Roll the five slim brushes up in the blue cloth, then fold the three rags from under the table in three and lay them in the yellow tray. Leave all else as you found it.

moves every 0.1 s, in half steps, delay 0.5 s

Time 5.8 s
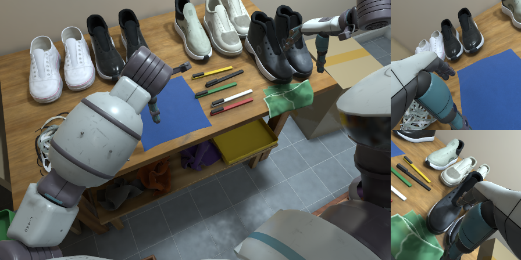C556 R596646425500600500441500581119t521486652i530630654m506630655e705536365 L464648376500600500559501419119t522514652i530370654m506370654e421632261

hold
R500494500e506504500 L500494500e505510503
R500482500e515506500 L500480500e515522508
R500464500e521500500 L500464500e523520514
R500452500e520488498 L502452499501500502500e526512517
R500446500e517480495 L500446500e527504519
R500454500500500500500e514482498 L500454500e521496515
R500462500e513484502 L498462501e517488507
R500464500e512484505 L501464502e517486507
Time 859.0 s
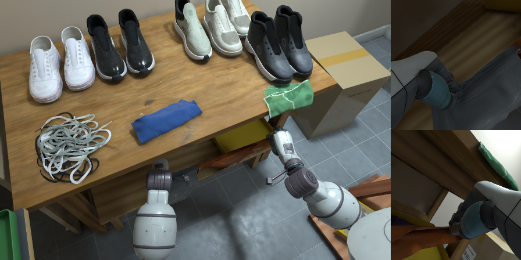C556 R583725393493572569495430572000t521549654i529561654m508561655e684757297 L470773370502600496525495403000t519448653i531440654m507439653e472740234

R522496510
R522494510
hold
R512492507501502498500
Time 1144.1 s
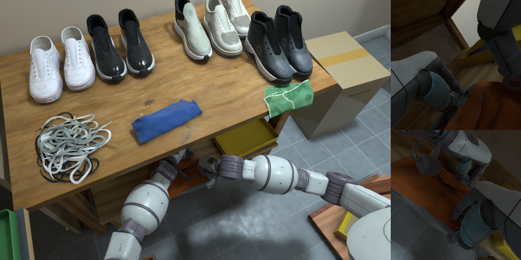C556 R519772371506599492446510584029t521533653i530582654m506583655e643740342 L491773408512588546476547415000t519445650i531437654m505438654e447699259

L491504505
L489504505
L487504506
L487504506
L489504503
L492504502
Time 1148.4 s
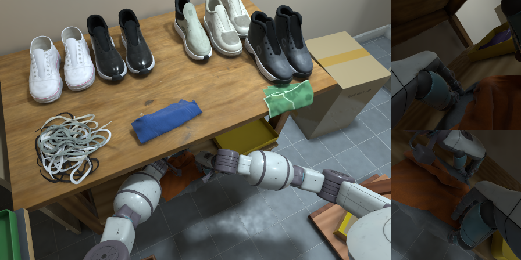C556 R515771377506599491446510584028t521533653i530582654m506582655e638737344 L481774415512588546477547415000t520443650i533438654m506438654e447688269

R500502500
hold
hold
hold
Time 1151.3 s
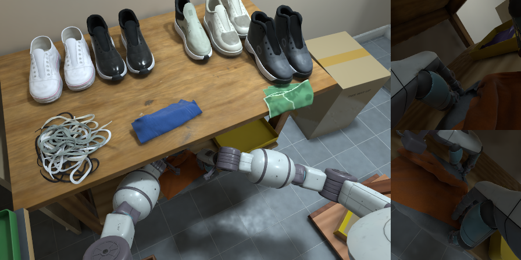C556 R518772380505600492446510584029t521533653i530582654m506582655e641737344 L480774416512588546477547415000t520443650i533438654m506438654e447687271

hold
hold
Ri500499499
Rm500498500
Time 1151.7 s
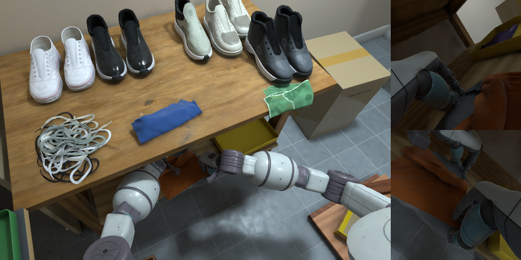C556 R520772377505600492446510584029t521533653i530582655m506584655e644738343 L480774416512588546477547415000t520443650i533438654m506438654e447687270

hold
Ri500499500
hold
Rt500498500i500502500m499501500 L498500501t504484493m501507496
Rt500494500i500506500m499506500 L499486502t503498498i496502497m500496499
R501502498t500491500i500511500m499511500 L498468501t501523503i498482501m500482502
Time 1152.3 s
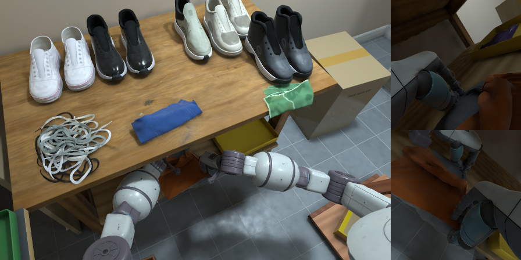C556 R521772376505600492446510584029t521533653i530582654m506582654e645739343 L480774416512588546477547415000t520443650i533438654m506438654e447687270

R501490498t500490500i500516500m500516500 L499450484500498500500t501537503i498469501m500469502
R503482497501500502500t500489500i500519500m500518500e505494509 L496448466500496500500t502536503i501470501m500476500
R504482493511500507500t500490500i500514500m501514500e521500502 L497458447499492498500i499480500m500483499
R509492487518500511500i500504500m501504500 L498468438499490498500m500491499
R512498484523500514500i500498500m500498500 L498482432498486501500t500502500e490552405
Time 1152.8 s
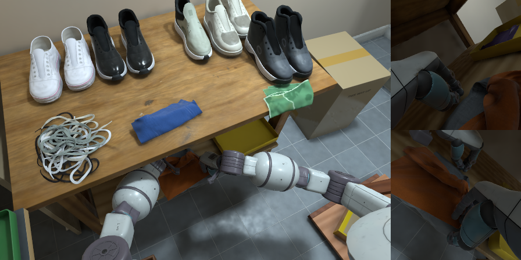C556 R521772376505600492446510584034t521530653i530584654m505585654e645739343 L479772416512588546477547415000t520444650i531436654m506435654e447686270

R510500484524500516500 L496488430498482501500
R509504483524500516500 L495494428498482501500
R510508484524500516500 L495496428498482501500
R509510487524500516500 L495496428498482501500
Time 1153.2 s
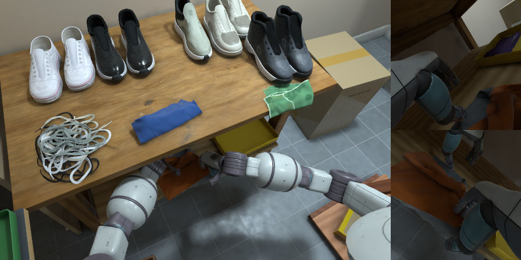C556 R522769375502600497446504584067t521517653i530605654m506605654e647738343 L479762407510588546481547414056t522481653i531403655m506406655e442686260

R507512489524500516500 L495496428499480498500
R506512492524500516500e534514473 L497498428500480500500
R504512493524500516500 L502504429500482500500
R505512494523500514500 L509512433507486502500
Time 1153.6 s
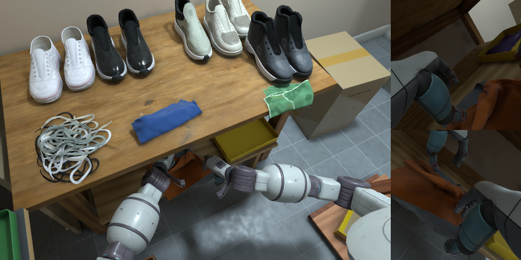C556 R523769372491599514447484583066t521515653i530602654m505602654e655742338 L477759392504589545491545411060t521482653i530402655m506402654e441697240

R504514493521500515500 L514518435513488502500e527538423
R505514494521500515500 L519522438518490503500
R505514494520500513500 L522522441518492503500
R503516495520500513500 L523528443520494503500
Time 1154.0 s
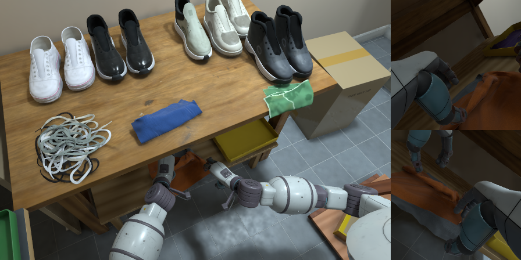C556 R524771371479592532450461578066t521515653i530602654m505602654e664746330 L476758375497589545506545411060t521482653i530402655m506402654e442705219

R501516496520500513500e515514473 L520530448520492503500
R502516493520500513500e513512473 L521536452520492504500
R503514495521500515500e510514472 L518548463522496504500
R503514495521500515500e510514470 L515560473522500504500
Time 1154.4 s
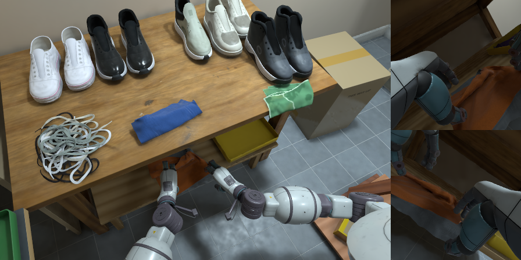C556 R525773371471585544454447572066t521515653i530602654m505602654e668749325 L478761363493584553511553416060t521482653i530402655m506402654e447711207

R503514497518500511500e506510477 L509560481518500505500e639600456
R501510498513500509500 L507548488514498504500e630584474
R501506498 L505528494
R499502498502500501500 L502512499
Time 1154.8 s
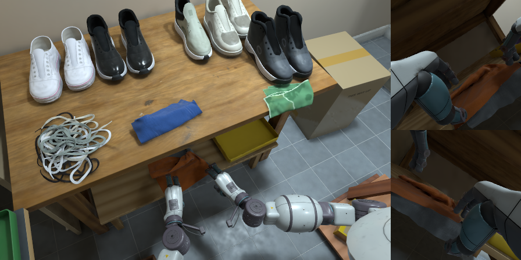C556 R525776370464574556460433563066t521515653i530602654m505601654e671752319 L482766353488576564514565425060t521482653i530402655m506402654e460725190

R500500500 L501502502502500499500
hold
hold
L500500500
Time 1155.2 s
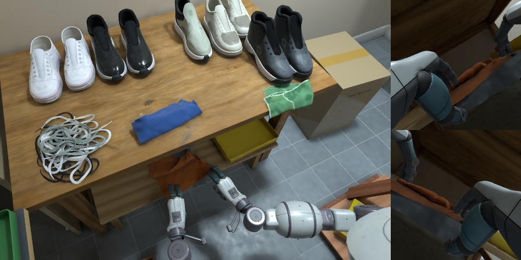C556 R525778370459565564465424554066t521515653i530602654m505601654e673754314 L483776349486567573512574434060t521482653i530402655m506402654e486743180

hold
L500500500
hold
hold
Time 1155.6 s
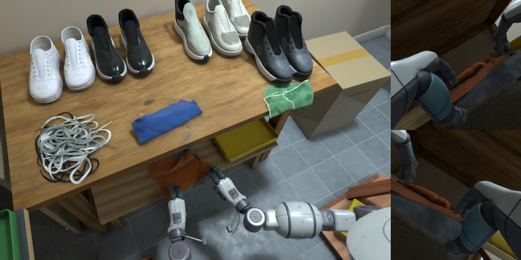C556 R525778370459564565465423554066t521515653i530602654m505601654e673754314 L483777350486567573512575435060t521482653i530402655m506402654e491746179

Le502502499
Le521512500
Le535518500
Le538520501
Le534518500
Le530516502
Le528514502
Le523512501
Le521510502
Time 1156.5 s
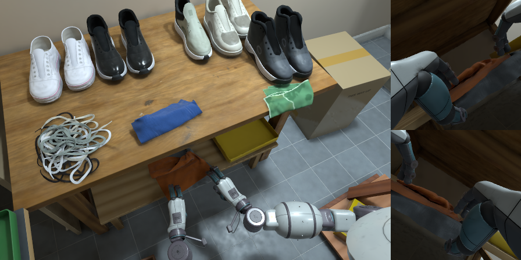C556 R525778370459564565465423554066t521515653i530602654m505601654e673754314 L483777350486567573512575434060t521482653i530402655m506402654e497749179

Le520508503
Le520508503
L500500500e520510503
Le518508503
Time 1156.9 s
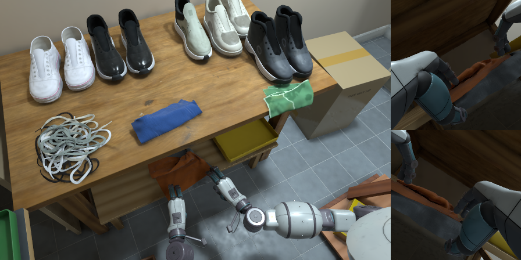C556 R525778370459564565465423554066t521515653i530602654m505601654e673754314 L483777350486567573512575434060t521482653i530402655m506402654e502752179

Le518508503
Le518508503
Le518508503
L501504502507500502500t500504500i500496500m500496500
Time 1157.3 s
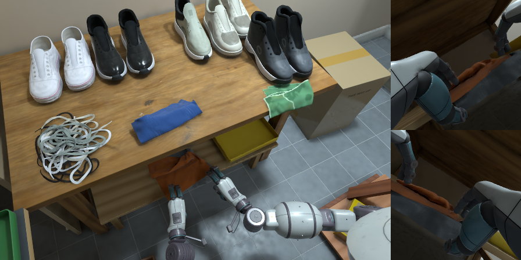C556 R525778370459564565465423554066t521515653i530602654m505601654e673754314 L483777350486567573512575435060t521482653i530402655m506402654e506754180

L502510501516500504500t500507500i500493500m500493500
L505514503520500504500t500509500i500491500m500491500
L503514503518500505500
L503514503516500504500
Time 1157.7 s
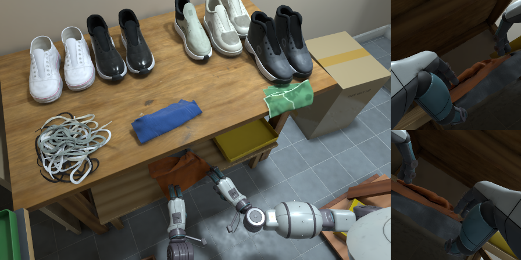C556 R525778370459564565465423554066t521515653i530602654m505601654e673754314 L483777349486567573512575434060t521482653i530402655m506402654e509755180

L503514503515500502500e514506511
L506514505515500502500e510506512
L504514505516500504500
L502514508516500504500
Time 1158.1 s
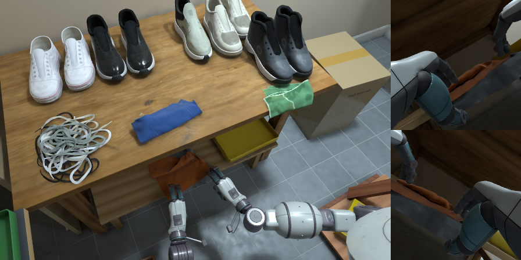C556 R525778370459564565465423554066t521515653i530602654m505601654e673754314 L483778350485559579511580442073t521488653i530395655m506395655e514757181

L502510512518500503500
L500510513520500504500
L498512513522500504500
L496512514522500504500
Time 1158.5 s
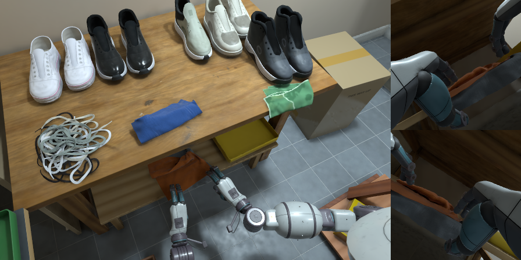C556 R525778370459564565465423554066t521515653i530602654m505601654e673754314 L484781351484548586509588453079t521492653i530392655m506392654e518759184

L494512514520500504500
L494510514520500504500
L496506516520500504500
L496506516520500504500
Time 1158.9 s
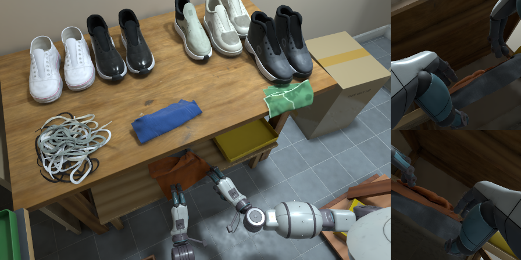C556 R525778370459564565465423554066t521515653i530602654m505601654e673754314 L484783353483537591507593463079t521492653i530392655m506392654e519761188

L494508516520500504500
L495506518520500504500
L497506518520500503500
L497504511513500502500
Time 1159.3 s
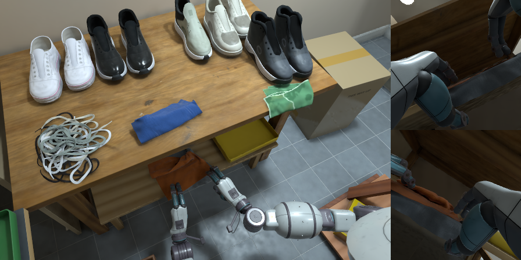C556 R525778370459564565465423554066t521515653i530602654m505601654e673754314 L483784356482522596504598479079t521492653i530392655m506392654e520763196

L497502505
hold
hold
L500498500t500497500m500501500
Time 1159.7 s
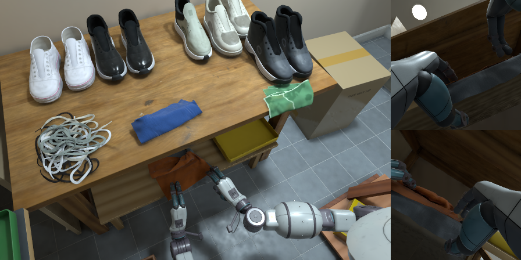C556 R525778370459564565465423554066t521515653i530602654m505601654e673754314 L482785360482506598501600494079t521492653i530392655m506392654e521765207

L500496500t500494500i500503500m500505500
L499494498t500491500i500506500m500508500
L499494498502500499500t500489500i500509500m500510500
L500494500t500489500i500511500m500511500
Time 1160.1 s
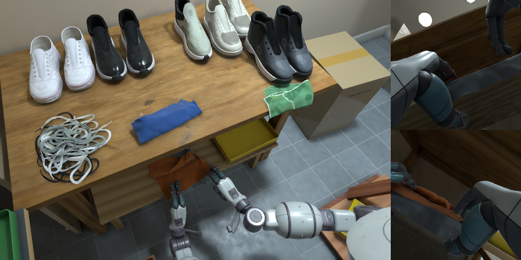C556 R525778370459564565465423554066t521515653i530602654m505601654e673754314 L482785361482500598500600500079t521492653i530392655m506392654e521765212

L501494502t500490500i500511500m500511500
L500494500502500501500t500498500i500505500m500505500
L501494498t500498500i500505500m500504500
L502494499t500501500m500501500
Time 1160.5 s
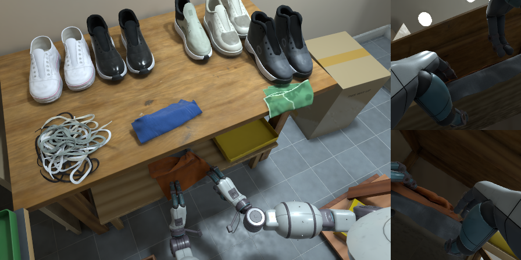C556 R525778370459564565465423554066t521515653i530602654m505601654e673754314 L482784361482500598500600500070t521486653i530395655m506397655e521765212

L500494500t500492498i500508498m500504499
L500494500502500499500t500498500i500501500m500501500
L501496498t500495499i500504499m500502499
L504496493498500499500t500502501i500498501m500499501
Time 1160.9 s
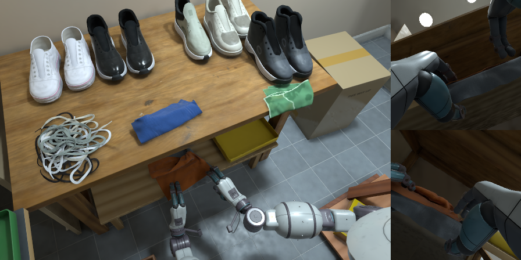C556 R525778370459564565465423554066t521515653i530602654m505601654e673754314 L482783361482498598500600501046t521475653i530407655m506409655e521765212

L505496488491500498500m500499500
L506498484487500498500
L506498484487500498500i500499500
L506498484487500498500
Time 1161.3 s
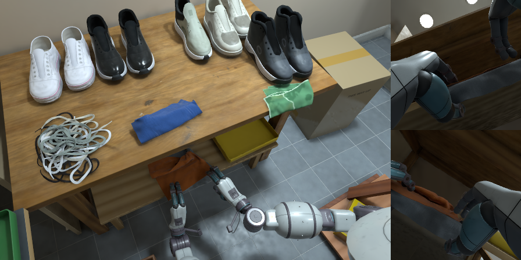C556 R525778370459564565465423554066t521515653i530602654m505601654e673754314 L482782361482497598500600503039t521472653i530412654m506412654e521765211

L506496486487500498500
L506496486487500498500
L506496486487500498500
hold
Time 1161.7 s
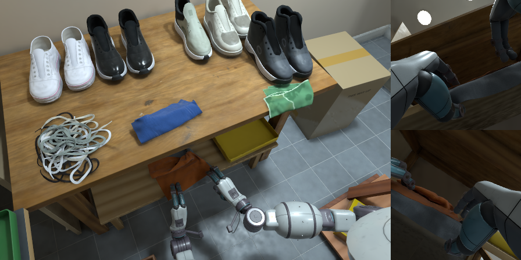C556 R525778370459564565465423554066t521515653i530602654m505601654e673754314 L483781359482503598501600497041t521473653i530411655m506411654e521765206

L501500496
hold
hold
hold
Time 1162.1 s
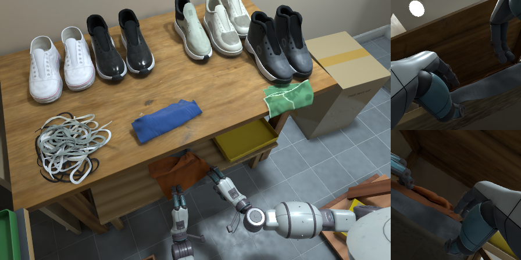C556 R525778370459564565465423554066t521515653i530602654m505601654e673754314 L484781356482513597502599487042t521473653i530411655m506411654e522764198

hold
L500494500489500497500t500497500i500503500m500502500
L500490500478500496500t500494500i500506500m500504500
L499486498471500494500i500506500
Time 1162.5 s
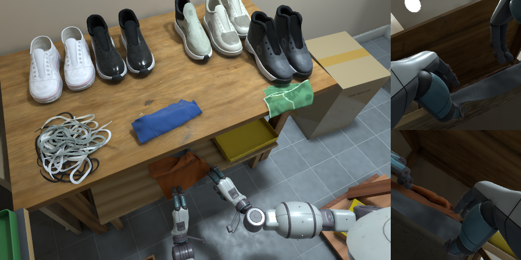C556 R525778370459564565465423554066t521515653i530602654m505601654e673754314 L485781354482517597503599484042t521473653i530411655m506411654e522763195

L499488498469500493500t500495500i500506500m500504501
L499488498465500494500t500496500i500506500m500504501
L500486500465500494500t500496500i500506500m500505500
L500488500474500495500t500496500i500506500m500506500
L501492502482500497500t500495500i500506500m500506500
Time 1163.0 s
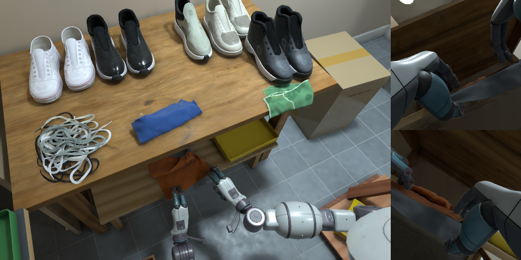C556 R525778370459564565465423554066t521515653i530602654m505601654e673754314 L484780354482527595505596473035t521470653i530415655m506414654e521763192

L499492504486500496500t500495500i500506500m500506500
L497492505489500497500t500495500i500507500m500506500
L499494502491500498500t500495500i500507500m500506500
L501496502t499495500i500508500m500506500
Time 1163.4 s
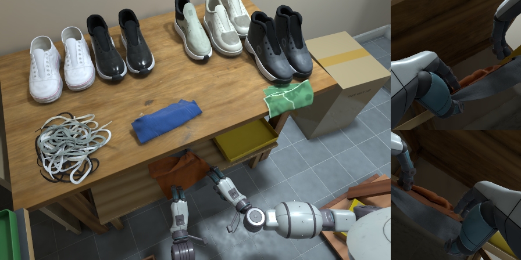C556 R525778370459564565465423554066t521515653i530602654m505601654e673754314 L484778354484550585509586451024t522465653i530422655m506419655e518760185

L501498502t499495500i500509499m500506500
L499498502t500494500i500509498m500506500
Lt500494499i500506498m500506499
L501500502t500493499m500507499
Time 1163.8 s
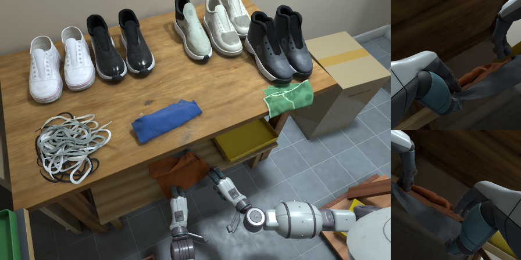C556 R525778370459564565465423554066t521515653i530602654m505601654e673754314 L484777354485559579511581442009t522458654i530429656m506427655e515759185

Lt500495499i499507498m500503499
Lt501487496i499511496m500505497
Lt502479493i499515495m501507496
Lt503477492i499517493m501508496
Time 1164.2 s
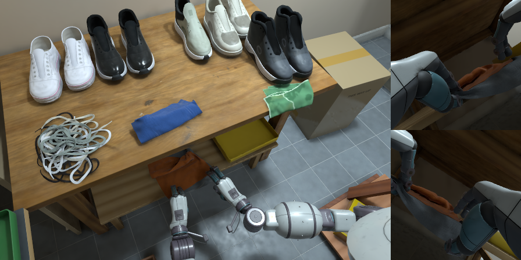C556 R525778370459564565465423554066t521515653i530602654m505601654e673754314 L484776355485559579511580442000t521454654i530435656m506434656e514759185

hold
hold
hold
R500482500498498501500t500502500i500498500m500499500
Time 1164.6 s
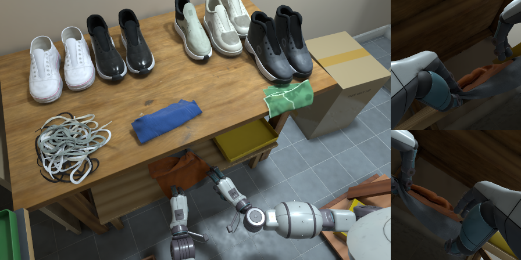C556 R525778370459564565465423554066t521515653i530602654m505601654e673754314 L484776355485559579511581442000t521453654i531436655m506436655e515759185

R501462502498498499500t500505500i500495500m500495500
R501442504497496497500i500495500e510484526
R499430502494494495500t500504500i500495500m500495500e511478536
R493424506493492496500t500504500i500495500m500496500e504476543
R486428510493490496500t500504500i500495500m500496500e497474545
R472448519494484493500t500504500i500496500m500496500e491468555
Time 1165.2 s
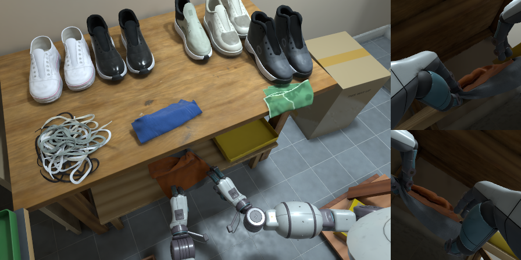C556 R525775369458565564465424554065t521516653i530601654m505601654e673753315 L484775355485559579511581442000t521452654i531435656m506436654e514759185

R458470527494478493500t500504500i500496500m500496500e486462565
R446488535494472493500t500504500i500496500m500496500e479458569
R440494537494472493500t500504500i500496500m500496500e473454571
R436498538492472494500t500504499i500496500m500496500e467450570
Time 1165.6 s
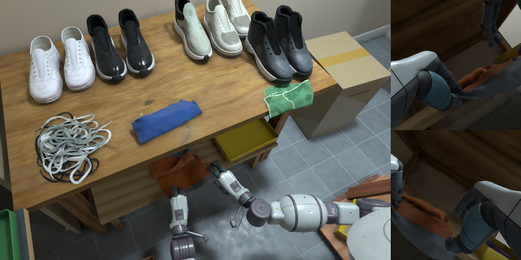C556 R525763370457568560461426555054t521520653i530595654m505595654e675750321 L484775355485559579511581442000t521452654i531435656m506437654e514759185

R434500537492472494500t500505499i500496500m500496500e460446570
R431500535494474493500t500504500i500496500m500496500e455446566
R431502533494474493500i500496500m500496500e448444564
R428504530494476493500t500503500i500496500m500496500e442442559
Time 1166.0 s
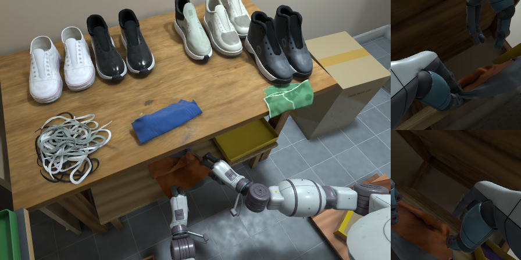C556 R515755376452573549448432551043t522526653i530589654m505590654e670740337 L484775355485559579511581442000t521452654i531435656m506437654e515759185

R428506530496478493500t499504500i500496500m500496500e436440557
R424506527496478493500i500496500m500496500e431436556
R427508528496478493500t500504500i500496500m500496500e428432551
R427510528496482495500t500504500i500496500m500496500e426442539
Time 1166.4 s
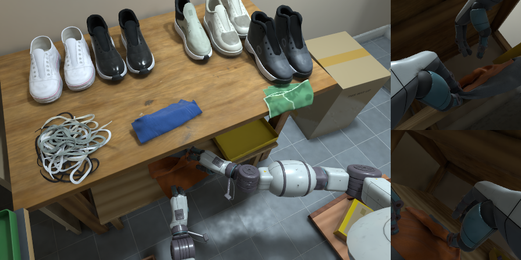C556 R500755383447577536436436542033t522531653i530584654m505585654e660729351 L484775355485559579511581442000t521452654i531435656m506437654e515759185

R429514529497486497500t500504500i500496500m500496500e424454525
R430520525498490499500t500504500i500496500m500496500e420466513
R432518524499492498500t500504500i500495500m500496500e423470506
R445518519499494498500t500504500i500495500m500496500
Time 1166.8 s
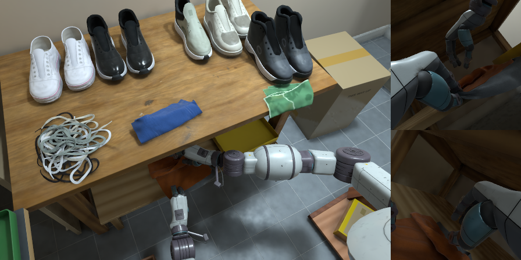C556 R485756388447581525426441533024t521535653i530579654m506580654e646716362 L484775355485559579511581442000t521452654i531435656m506437654e515759185

R463512515499496498500t500504500i500495500m500496500
R481506508t500504500i500495500m500495500
Rt500504500i500495500m500495500
Rt500504500i500496500m500495500
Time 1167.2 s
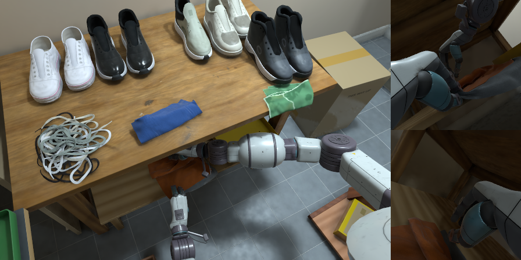C556 R470759394446582518422443527014t521539653i530574655m506575654e629708366 L484775355485559579511581442000t521452654i531435656m506437654e515759185

Rt500504500i500497500m500496500
Rt500504500
Rt500504500
R498504499501498502500t500503499i500497499m500499500
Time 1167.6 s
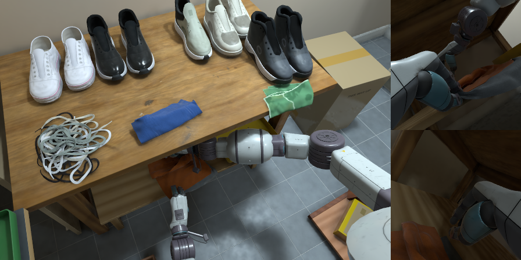C556 R463761397447583517421444525004t522544653i530568655m506569654e623706367 L484775355485559579511581442000t521452654i531435656m506437654e515759185

R493508496501494502500t501511496i500492496m501496498
R486514494501488504500t501513495i500490496m501496498
R479518492502484506500t500505499i500496499m500499500
R476522490500482506500t500501500i499498500m500501501
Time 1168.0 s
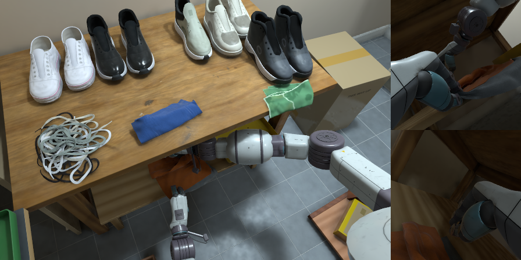C556 R463761397447583517421444525000t522549653i530565655m506564654e623706366 L484775355485559579511581442000t521452654i531435656m506437654e515759185

R476520488500480506500
R479522492501482504500i500498499
R481526491501488504500
R488528493501494502500
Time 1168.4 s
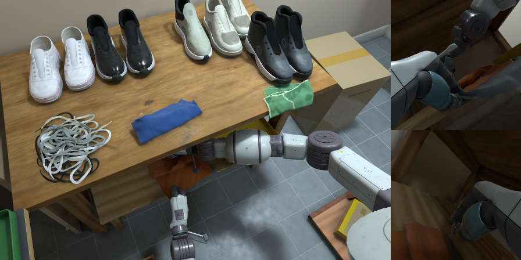C556 R460763395443581514421442518000t521551652i530564655m506562653e620706366 L484775355485559579511581442000t521452654i531435656m506437654e515759185

R493524496
R496518501
R498518499
R500516500i499497499
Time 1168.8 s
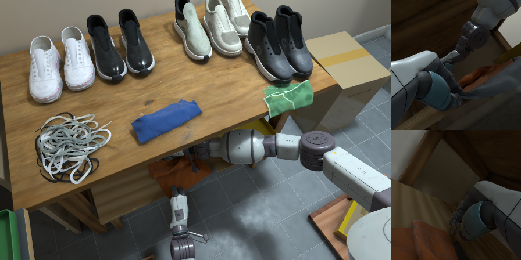C556 R455768393439579507421439508000t521550653i530565655m506563654e612705364 L484775355485559579511581442000t521452654i531435656m506437654e515759185

R499512502t501510497i499489497m500497499
R497510509t502518493i499483494m500494497
R494508514t503522491i499480492m500492496 L498504501
R493508519i498480491
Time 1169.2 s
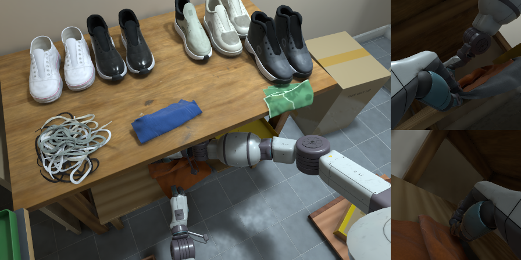C556 R454772393439579506422438507000t521550653i530565655m506563654e610707362 L484775355485559579511581442000t521452654i531435656m506437654e515759185

R493506519m501493497
R494506523500500500500t503521491i495483492m501494497
R492502521i493487494
R492502521t503518492i493489495
